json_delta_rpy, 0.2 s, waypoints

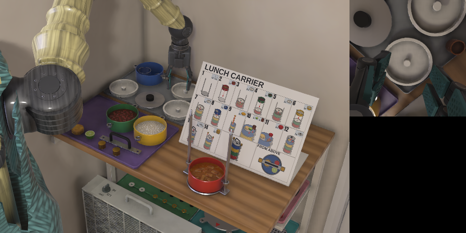R 667 -665 986, 0 1 -100, -29 -96 0, 60. Base. Camera -882 -269 1985, 79 -20 -59, -23 -97 2

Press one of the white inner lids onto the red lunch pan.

{"arm": {"position": {"x": 6.8, "y": -5.6, "z": -10.8}, "rotation": {"roll": -0.2, "pitch": -0.7, "yaw": -0.2}}}
